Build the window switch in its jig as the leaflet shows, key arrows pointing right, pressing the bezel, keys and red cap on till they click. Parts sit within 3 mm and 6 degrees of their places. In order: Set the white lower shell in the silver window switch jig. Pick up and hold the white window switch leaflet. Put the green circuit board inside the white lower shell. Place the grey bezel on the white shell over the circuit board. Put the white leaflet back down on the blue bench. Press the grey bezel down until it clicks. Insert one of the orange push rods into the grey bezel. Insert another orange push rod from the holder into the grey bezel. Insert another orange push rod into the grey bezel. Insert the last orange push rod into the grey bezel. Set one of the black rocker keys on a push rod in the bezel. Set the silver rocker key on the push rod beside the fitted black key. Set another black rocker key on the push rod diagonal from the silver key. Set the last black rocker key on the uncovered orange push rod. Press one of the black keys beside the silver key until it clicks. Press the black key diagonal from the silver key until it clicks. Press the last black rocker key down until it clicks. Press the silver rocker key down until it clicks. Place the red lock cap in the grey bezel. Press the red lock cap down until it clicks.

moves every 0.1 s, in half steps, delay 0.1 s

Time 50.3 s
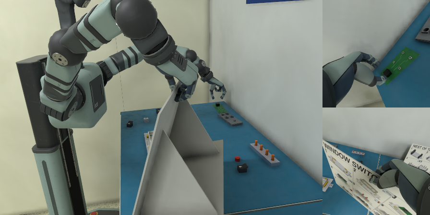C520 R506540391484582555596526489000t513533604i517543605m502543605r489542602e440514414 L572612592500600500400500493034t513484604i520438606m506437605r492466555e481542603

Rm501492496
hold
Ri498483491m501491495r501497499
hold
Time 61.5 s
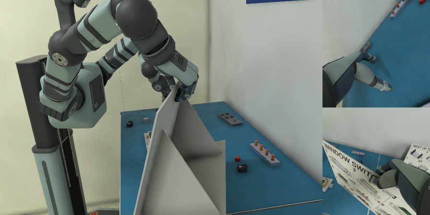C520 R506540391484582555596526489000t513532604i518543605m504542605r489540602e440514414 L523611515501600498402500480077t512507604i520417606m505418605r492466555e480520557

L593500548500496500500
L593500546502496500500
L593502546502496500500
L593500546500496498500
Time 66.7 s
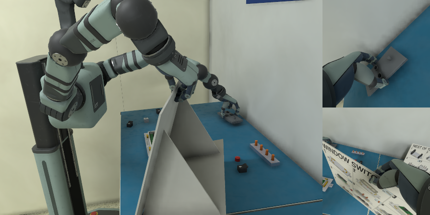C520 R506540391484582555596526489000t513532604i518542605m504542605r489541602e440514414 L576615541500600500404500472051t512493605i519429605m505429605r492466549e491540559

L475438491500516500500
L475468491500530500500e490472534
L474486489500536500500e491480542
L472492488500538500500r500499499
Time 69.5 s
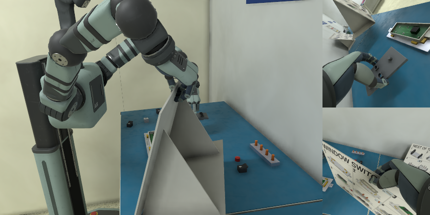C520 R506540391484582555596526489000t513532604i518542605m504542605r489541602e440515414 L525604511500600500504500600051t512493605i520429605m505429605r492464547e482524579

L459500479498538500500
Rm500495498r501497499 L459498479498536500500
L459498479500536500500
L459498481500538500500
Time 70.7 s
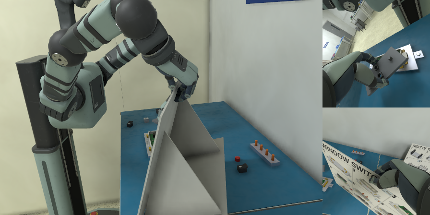C520 R506540391484582555596526489000t512532604i518542605m503542605r490541603e440514414 L500604496500600500579500562051t512493605i520429605m505429605r492464547e482522558

L461500481500536500500
L463504483500536500500
L470510486498536500500
L477514491498534500500
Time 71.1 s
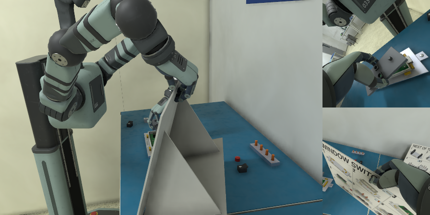C520 R506540391484582555596526489000t512532604i518542605m503542605r490541603e440514414 L492605492500600500591500541051t512493605i520429605m505429605r492464547e481522551

L485518496500530500500
L492520499500524500500
L494518501500516500500
L496512503500510500500
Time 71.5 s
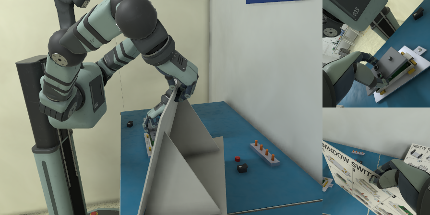C520 R506540391484582555596526489000t512532604i518542605m503542605r490541603e440514415 L489608490500600500598500519051t512493605i520429605m505429605r492464547e480525544

L498504502500506498500
hold
hold
hold
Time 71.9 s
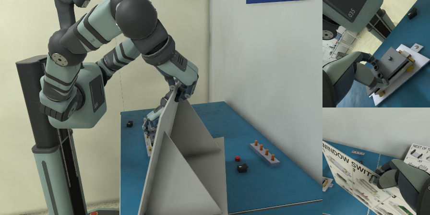C520 R506540391484582555596526489000t512532604i518542605m503542605r490541603e440514415 L489610490500600500599500513051t512493605i520429605m505429605r492464547e480525541

hold
hold
hold
hold
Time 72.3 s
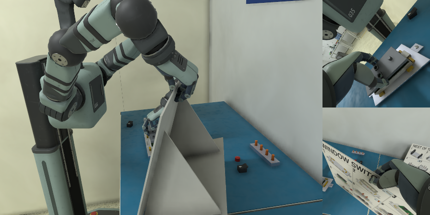C520 R506540391484582555596526489000t512532604i518542605m503542605r490541603e440514415 L489610490500600500599500513051t512493605i520429605m505429605r492464547e480525541

hold
L497500504498500500500
L497502504496498499500
L497504504
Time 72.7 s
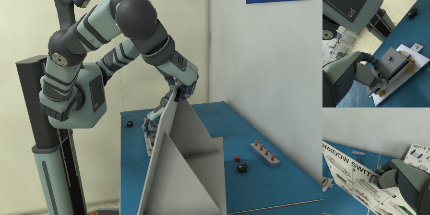C520 R506540391484582555596526489000t512532604i518542605m503542605r490541603e440514415 L489610490500600500599500513051t512493605i520429605m505429605r492464547e480525542

L497508504498498498500
L497510504
L496510503
L496510503
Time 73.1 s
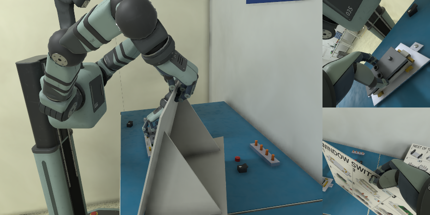C520 R506540391484582555596526489000t512532604i518542605m503542605r490541603e440514415 L489612490501600498599499515051t512493605i520429605m505429605r492464547e480525542

L496510503
L498508502
L498504502
hold
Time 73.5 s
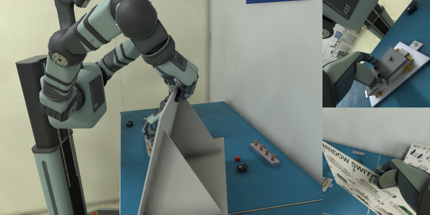C520 R506540391484582555596526489000t512532604i518542605m503542605r490541603e440514414 L489615490501600498599499515051t512493605i520429605m505429605r492464547e480526541

hold
Lt501491499i499505500m500505499
Lt500498500i500501500m500501500
Lt500501500i500499500m500499500
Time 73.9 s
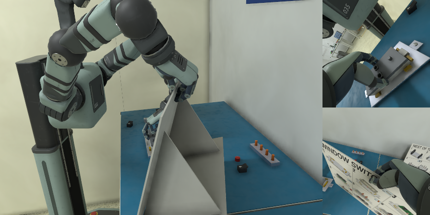C520 R506540391484582555596526489000t512532604i518542605m503542605r490541603e440514414 L489615490501600498599499515052t512493605i520429605m505429605r492464547e480526541

hold
Rt502526487m501494497r501496498 Li500499500m500499500
Lt500501500i500499500m500499500
Lt500503500i500496500m500496500
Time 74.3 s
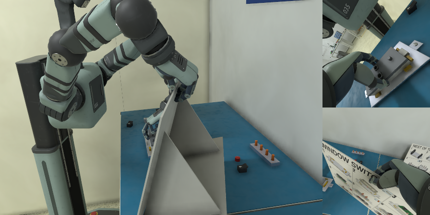C520 R506540391484582555596526489000t513532604i518542605m503542605r490541603e440514414 L489615490501600498599499515055t512495605i520428605m505428605r492464547e480526541

Lt500505500i500495500m500495500r500501503
Lt500503500r500502505
Lr500502505
L498494502r500501505
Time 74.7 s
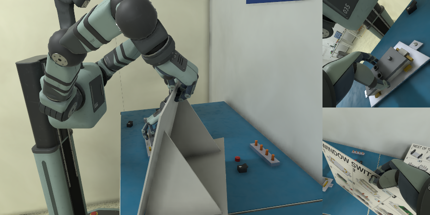C520 R506540391484582555596526489000t513532604i518542605m503542605r490541603e440514415 L489615490501600498599499515064t512499605i520423605m505423605r492466551e480526541

L498476502
L498454502r500500503
L498426502
L499406504
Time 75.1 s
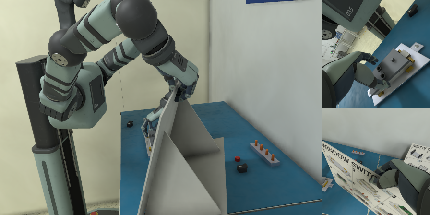C520 R506540391484582555596526489000t513532604i518542605m503542605r490541603e440514415 L489610490501600498599499515064t512499605i520423605m505423605r492467555e479524543

L498394502
L499390504
L501390508
L504402514500496500500
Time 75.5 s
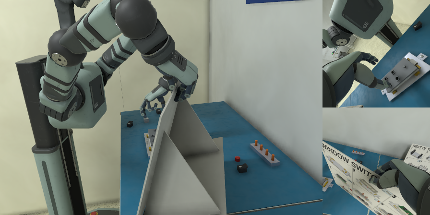C520 R506540391484582555596526489000t513532604i518542605m503542605r490541603e440514415 L489588490502600498599499515064t512499605i520423605m505423605r492467556e475516550

L507432523500484500500
L508460531500474500500
L508478533500468500500
L510486533500464500500
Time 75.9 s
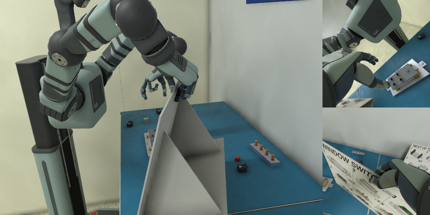C520 R506540391484582556596526489000t513532604i518542605m503542605r490541603e440514414 L491572494502600498597499526064t512499605i520423605m505423605r492467556e473512558

L511492535500462500500
L511496537500462500500e495496553
L514498541500462500500
L514498543500464500500
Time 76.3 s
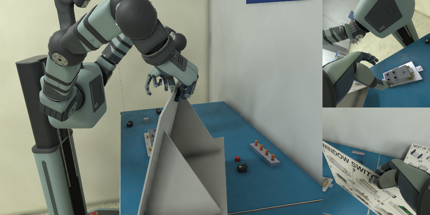C520 R506540391484582556596526489000t513532604i518542605m503542605r490541603e440514414 L493570501502600498586499552064t512499605i520423605m505423605r492467556e471510570

L514498541500462500500
L514498541500462500500
L514498541500462500500
L512498541500464500500
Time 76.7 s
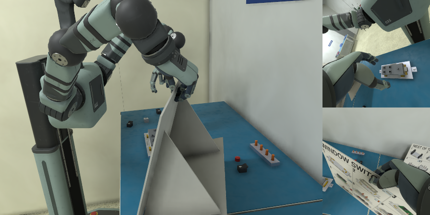C520 R506540391484582555596526489000t513532604i518542605m503542605r490541603e440514414 L497570511502600499565500576064t512499605i520423605m505423605r492467556e467509584

L512498541500464500500
L514496541500462500500
L514496541500462500500
Rt503527487i498482490m501493496r500497498 L514498541500464500500
